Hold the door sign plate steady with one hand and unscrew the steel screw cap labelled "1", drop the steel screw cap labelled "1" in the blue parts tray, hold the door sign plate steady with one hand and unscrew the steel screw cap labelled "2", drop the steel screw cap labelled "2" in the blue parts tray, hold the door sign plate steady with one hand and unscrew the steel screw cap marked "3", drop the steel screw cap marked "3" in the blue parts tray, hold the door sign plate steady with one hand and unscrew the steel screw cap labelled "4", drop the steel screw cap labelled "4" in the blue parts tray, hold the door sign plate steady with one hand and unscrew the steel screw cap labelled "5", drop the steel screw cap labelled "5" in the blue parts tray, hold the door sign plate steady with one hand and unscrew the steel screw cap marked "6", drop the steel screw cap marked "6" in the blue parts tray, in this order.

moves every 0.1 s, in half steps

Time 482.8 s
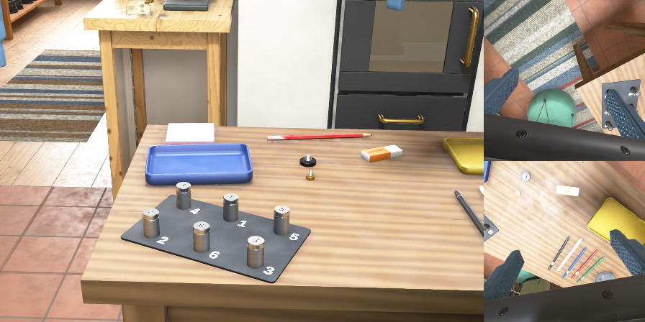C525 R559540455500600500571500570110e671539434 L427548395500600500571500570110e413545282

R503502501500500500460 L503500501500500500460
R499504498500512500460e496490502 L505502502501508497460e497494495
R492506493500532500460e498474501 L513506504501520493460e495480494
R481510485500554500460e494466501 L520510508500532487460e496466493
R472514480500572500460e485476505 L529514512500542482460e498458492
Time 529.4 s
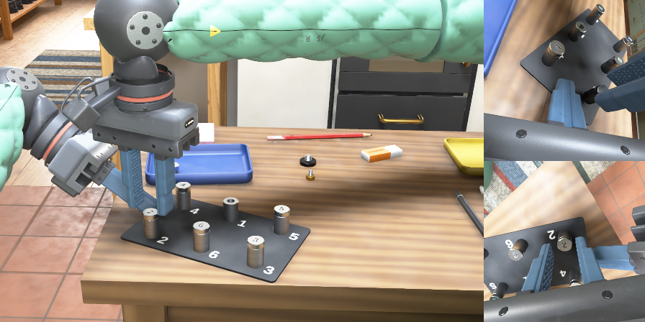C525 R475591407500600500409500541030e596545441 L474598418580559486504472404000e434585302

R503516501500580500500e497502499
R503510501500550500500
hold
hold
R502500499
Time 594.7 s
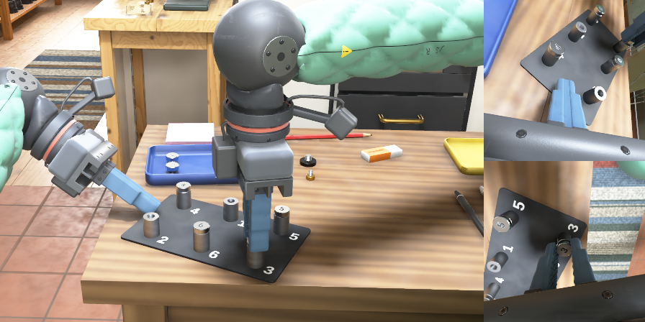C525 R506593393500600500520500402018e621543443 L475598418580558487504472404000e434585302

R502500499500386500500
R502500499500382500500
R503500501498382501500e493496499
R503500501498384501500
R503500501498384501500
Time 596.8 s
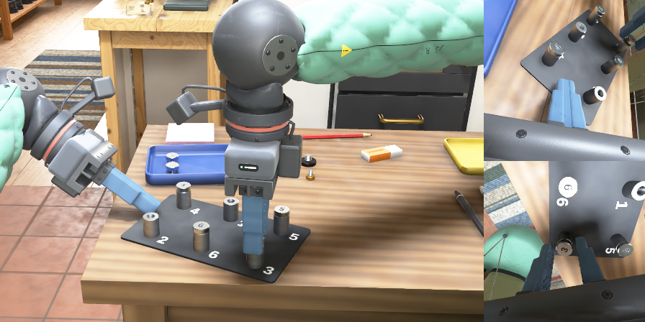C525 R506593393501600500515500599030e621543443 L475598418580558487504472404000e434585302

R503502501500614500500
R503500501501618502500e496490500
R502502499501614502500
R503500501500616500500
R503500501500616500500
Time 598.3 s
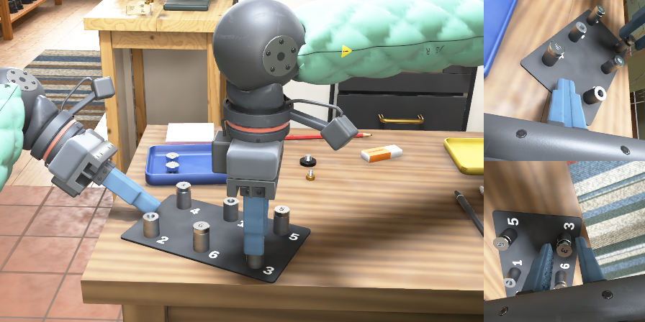C525 R506593393500600500478500402030e621543443 L475598418580558487504472404000e435585302

R503500501500616500500
R501496502500614500500
R502502499502616499500e492492502
R502502499502616499500
R502502499500616500500
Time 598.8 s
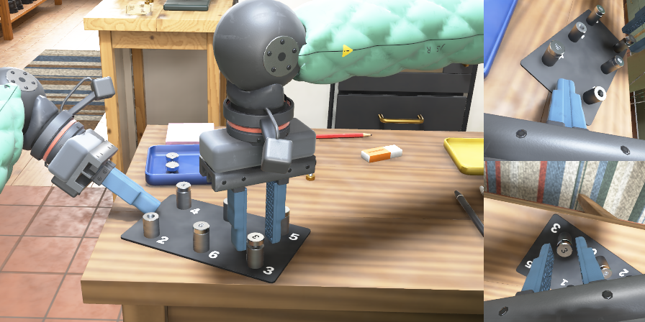C525 R506593393500600500405500469030e621542443 L475598418580558486504472404000e434586302

R503500501500618500500
R503502501500614500500e493498499
R503502501500616500500
R503502501500592500500
R504504500500546500500
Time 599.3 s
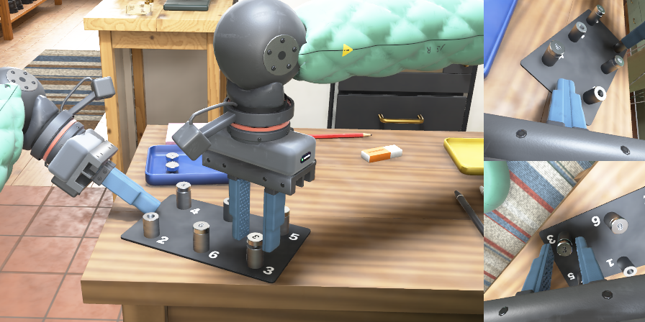C525 R506593393500600500422500563030e621543443 L475598418580558487504472404000e435585302

R500500500500512500500
hold
hold
R504500500500500500471
hold
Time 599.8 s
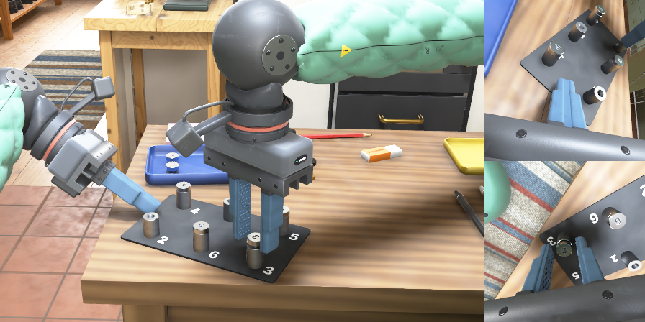C525 R505593393500600500426501567026e621543443 L475598418580558487504472404000e435585302

R503502501
hold
R503502501500474500500e494492501 Le496502497
R503502501500430500500
R503502501500398500500
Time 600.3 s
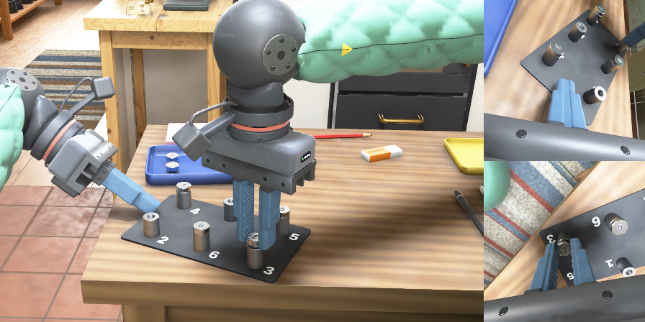C525 R506593393501600500418501557018e621542443 L475598418580558487504472404000e434585302

R503502501498386501500e493500499
R503502501498384501500
R503502501498384501500
R503502501501384502500e493496499 Le496502497
R503502501501384502500
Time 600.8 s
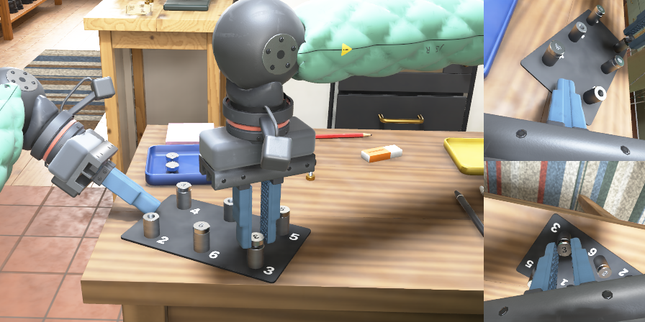C525 R506593393500600500413500450018e621543443 L475598418580558487504472404000e434585302

R503502501500384500500
R503502501498386501500e493498499
R502502499498386501500
R503502501498384501500
R503502501498384501500e493500499
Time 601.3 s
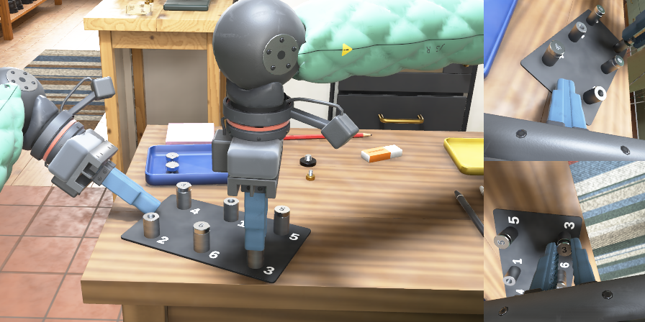C525 R506593393500600500500500400018e621543443 L475598418580558486504472404000e434585302

R503502501498386501500
R503502501500386500500
R503502501500384500500e494494501
R502502499498384501500
R502502499498384501500
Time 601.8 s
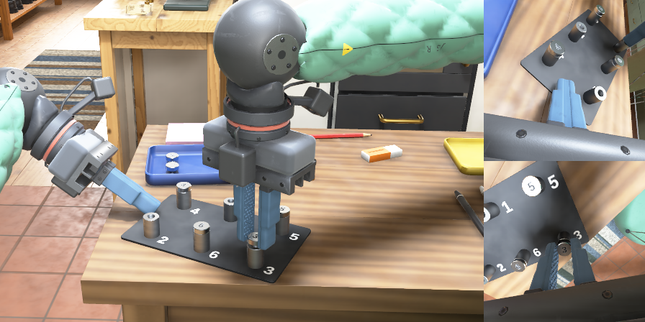C525 R506593393500600500586500449018e621542443 L475598418580558487504472404000e434586302

R503502501500384500500e493498499
R503502501500384500500 Le500498496
R502502499500386500500e494492501
R502500499498386501500
R502500499498386501500
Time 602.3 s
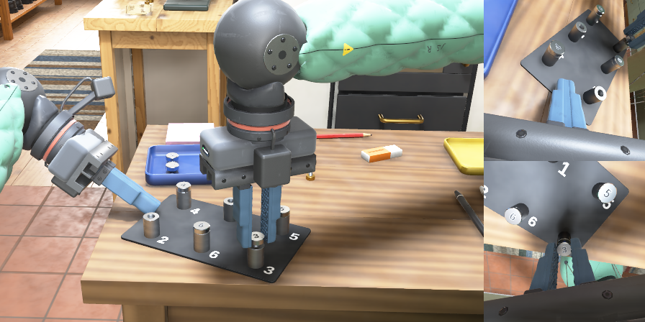C525 R506593393500600500592500540018e621542443 L475598418580558487504472404000e434586302

R502500499500386500500
R502500499500382500500e491494500
R502500499498384501500
R502500499498410501515
R502502499500454500512
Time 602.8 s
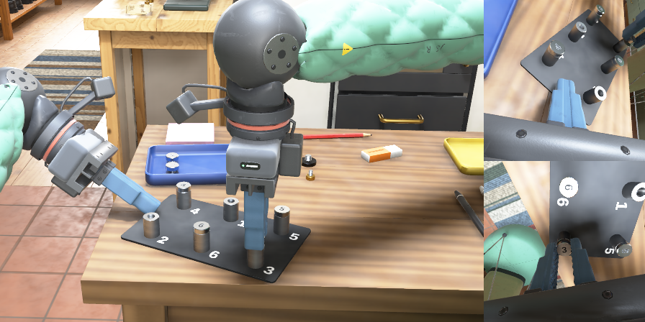C525 R506593393500600500514500599018e621543443 L475598418580558486504472404000e434585302

R502502499500488500500
R503502501
R503500501498526501500
R503500501500570500500e496492502
R503502501500602500500
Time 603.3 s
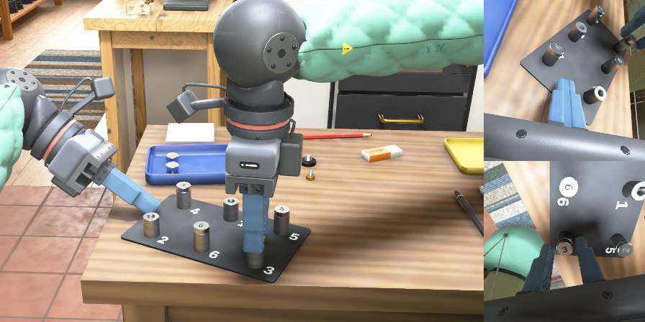C525 R506592393500600500524500597030e621543443 L475598418580558487504472404000e434586302

R503502501500614500500
R501500502500614500500
R503502501502616499500e493496499
R502502499502616499500
R502500499501616502500
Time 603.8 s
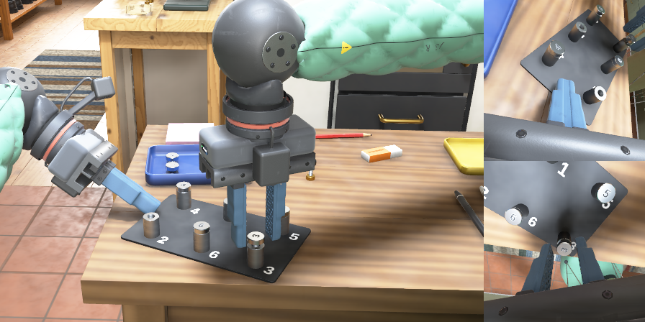C525 R506592394501600500592499539030e621542443 L475598418580558486504472404000e434584302

R502504499500616500500e496500500 Le497504499
R503500501500616500500
R503502501500614500500
R503502501500614500500e496498500
R503500501500616500500
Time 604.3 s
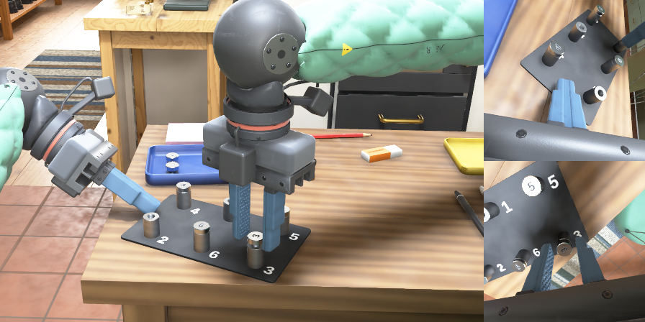C525 R506593393500600499574499433030e621543443 L475598418580558487504472404000e434585302

R502500499502618499500e493492499 Le496500497
R502502499502616499500
R502500499500614500500
R503502501501616502500e496494500
R503504501500616500500
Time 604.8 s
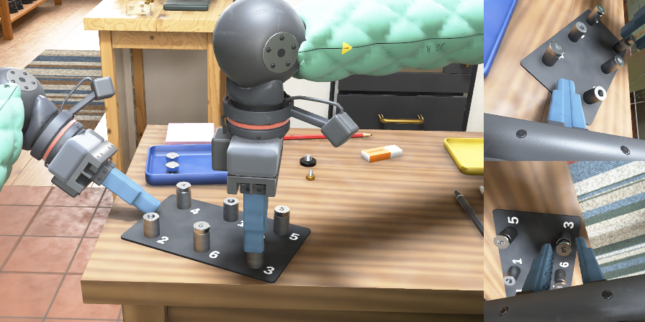C525 R506592393500600499489499401030e621542443 L475598418580558487504472404000e434585302

R503502501502618499500
R503498501502616499500
R502500499500616500500e494494501
R502502499500616500500
R503502501500616500500
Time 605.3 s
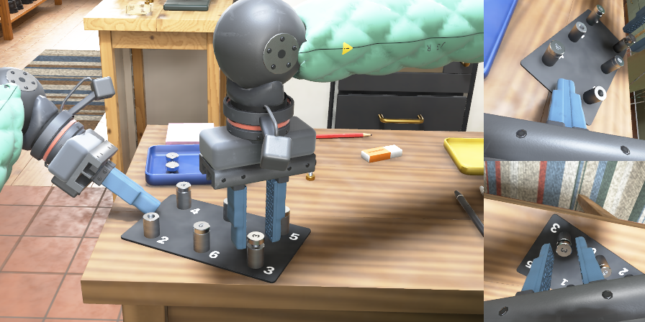C525 R506593393500600500405500470030e621542443 L475598418580558487504472404000e434586302

R503500501500614500500
R503502501502616499500e491496500
R503502501502616499500
R500502500500590500500
R502502499500548500500
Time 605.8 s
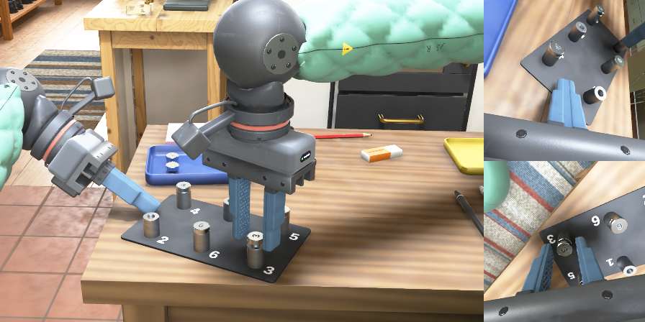C525 R506593393500600500422500563030e621542443 L475598418580558487504472404000e434585302

hold
R503500501
hold
hold
R503502501500500500471
hold
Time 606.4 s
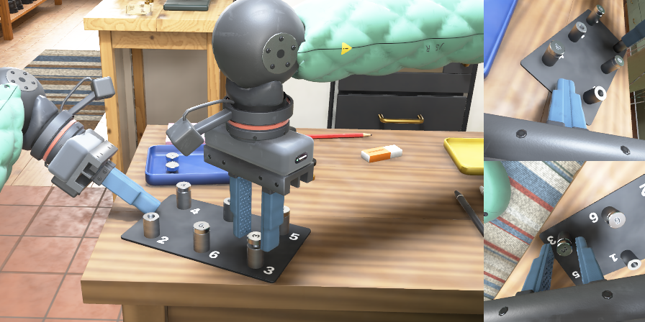C525 R506592393501600500426501567030e621542443 L475598418580558487504472404000e434585302

hold
hold
hold
hold
R502502499500492500500
R502502499498456501500e493494499
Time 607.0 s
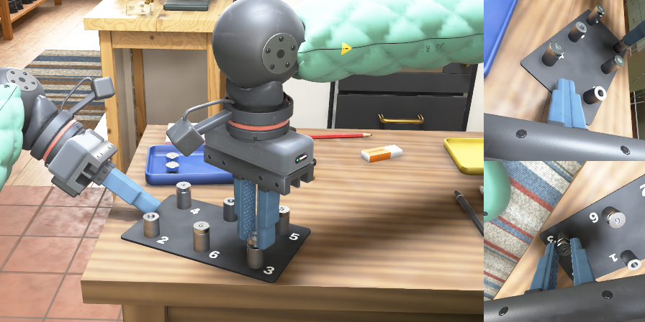C525 R506593393501600500425501566017e621542443 L475598418580558487504472404000e434585302

R502502499498418501500
R502502499498398501500
R502502499500392500500
R502502499498394501500e496496500 Le496502497
R502502499498392501500 Le500510496
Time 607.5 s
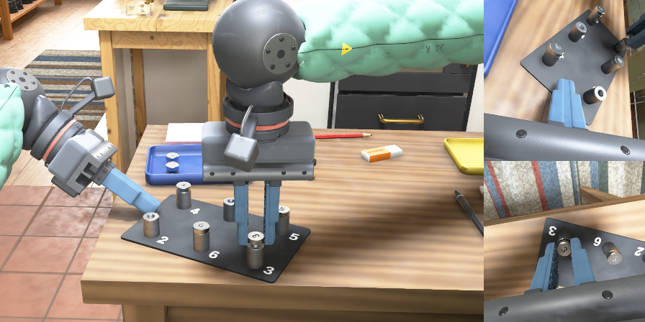C525 R506592393501600500400501495017e621542443 L475598418580558487504472404000e434584302

R503502501498394501500
R503502501500392500500
R503502501500394500500e494496501
R502502499498392501500
R502502499498392501500
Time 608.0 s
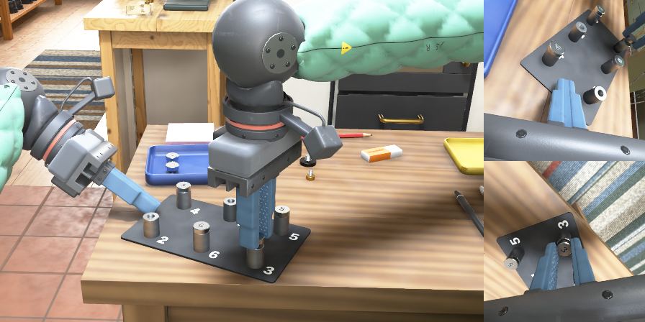C525 R506592393501600500448500415018e621542443 L475598418580558487504472404000e434586302

R503502501499394503500e497498499
R503502501499392503500
R502502499498392501500
R502502499500394500500
R502500499500390500500e491498500
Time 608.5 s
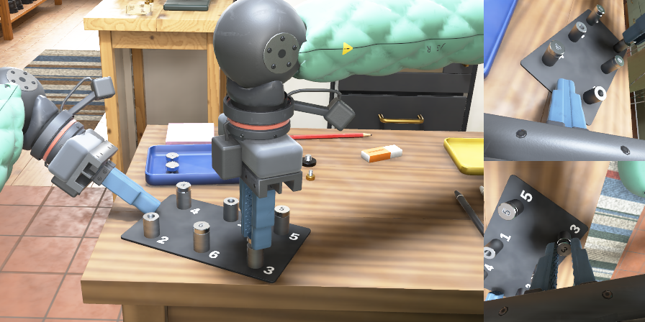C525 R506592393500600500540500408018e621543443 L475598418580558487504472404000e435585302

R502500499498394501500
R502500499498392501500
R502500499500392500500e494494501
R502500499500392500500
R502500499500392500500
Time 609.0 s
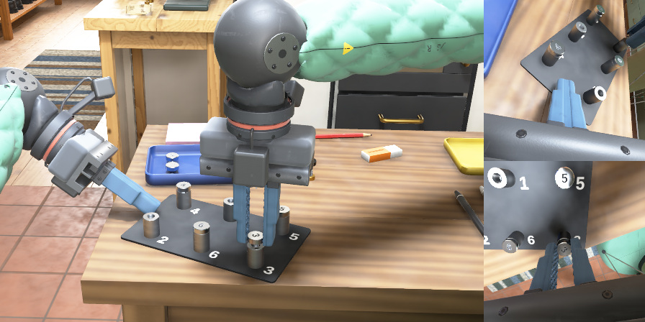C525 R506592393500600500599500490018e621542443 L475598418580558486504472404000e434586302

R502500499498392501500e493498499
R503500501497392499500
R503500501500392500500
R503500501500394500500
R502500499500400500500e491496500
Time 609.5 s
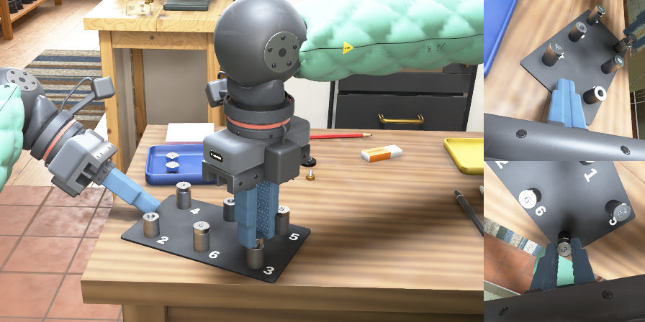C525 R506592393500600500564500577018e621543443 L475598418580558487504472404000e434585302

R502498499500436500500
R503494501500474500500
R503492501
R503490501
R503492501
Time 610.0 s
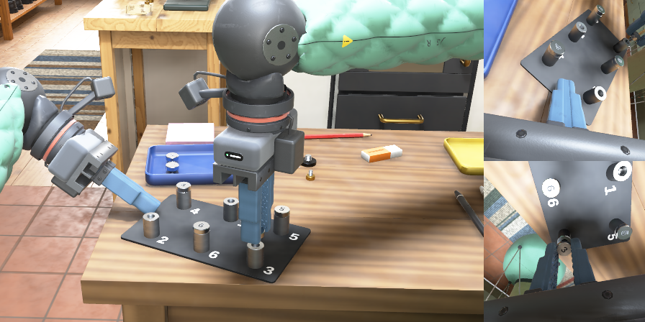C525 R506591393501600500540500592018e621542443 L475598418580558487504472404000e434585302

hold
hold
hold
R499492507501520502500
R494484519501546502500
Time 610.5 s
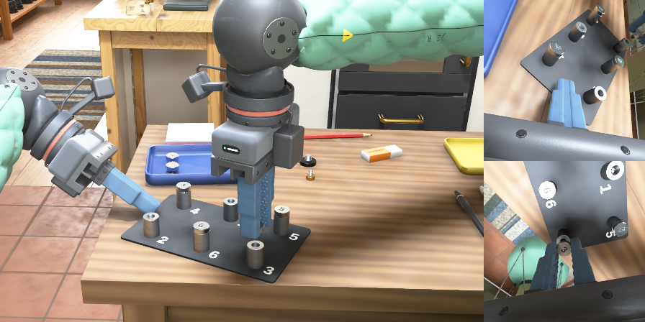C525 R505588394500600500549500587018e621541443 L475598418580558487504472404000e434585302

R487476540501574502500e496484500
R479476560500594500500e493480499
R471480584500604500500e491486500
R464490598500608500500e488492499 Le496502497
R462494606501608502500e484490499
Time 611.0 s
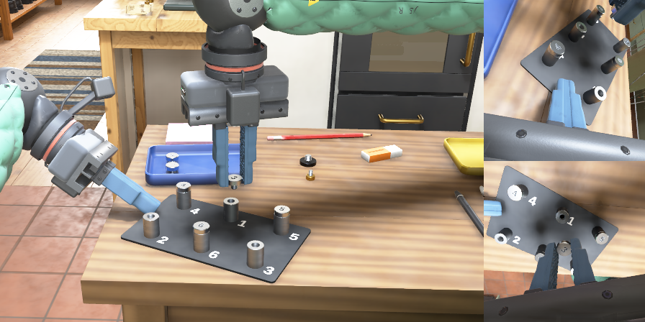C525 R498584414500600499598500519018e621538443 L475598418580558487504472404000e434585302

R460500607501608502500
R460506607501606502500
R463512604501606502500
R465524596503608501500
R471534581502608499500e468508498
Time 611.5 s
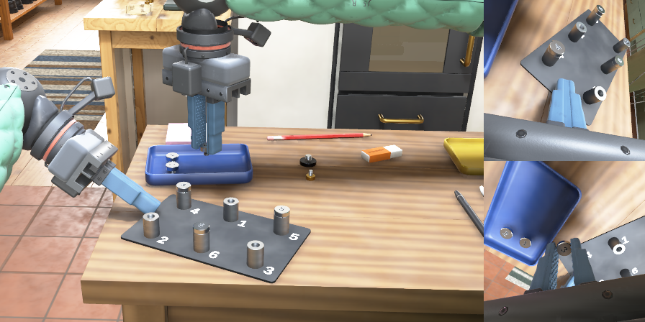C525 R488587440500600499572500430018e615539443 L475598418580558486504472404000e434585302

R478542563502608499500e472508498
R486542543503604501500e481510498
R494538523501586502500
R499524512501562502500
R500514504500534500500
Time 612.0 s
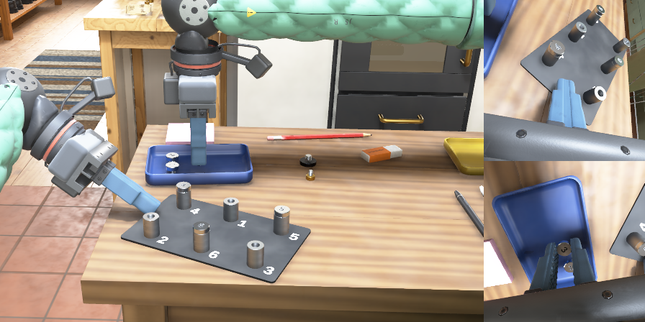C525 R486595449500600500508500400018e612542443 L475598418580558486504472404000e434585302

hold
R502502499500502500500
hold
hold
R503502501500500500515
R503502501500500500512
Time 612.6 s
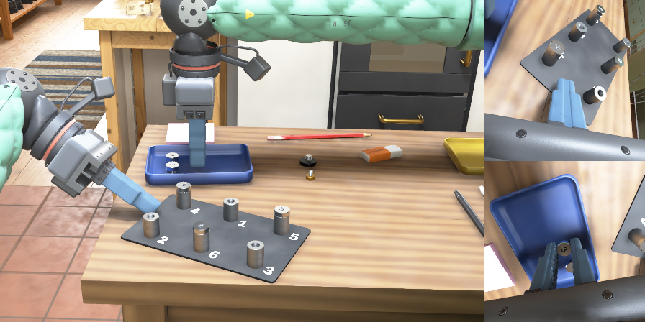C525 R485595449500600500502500400018e612542443 L475598418580558487504472404000e434585302

hold
hold
R502500499500502500500
R502492499500520500500
R501482497501544502500
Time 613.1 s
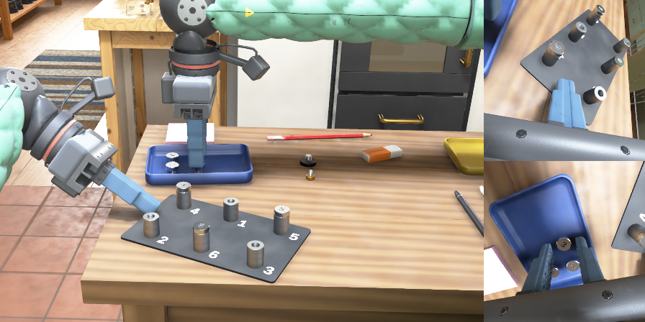C525 R485594448500600500493500400030e611542443 L475598418580558487504472404000e434585302

R502466490501570502500
R502454481500592500500
R499454458500598500500e486474498 Le501500502
R495462437500600500500e486476498
R495482424500598500500e481488498
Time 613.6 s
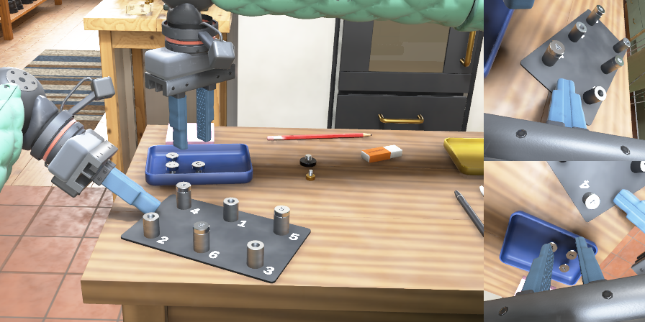C525 R484584438499600501422500438030e611538443 L475598418580558487504472404000e434585302

R496500426500594500500e481498498
R496518435498598501500e481506498
R497532450498602501500e479510497
R499534471497602499500
R500526487498604501500
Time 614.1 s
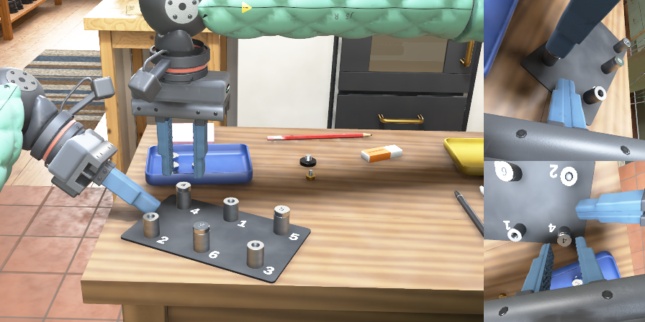C525 R483589425500600500403500523030e608539443 L475598418580558487504472404000e434585302

R503520496500604500500
R504522498500602500500
R502520499500590500500e494502501
R503514501500568500500
R503506501500540500500
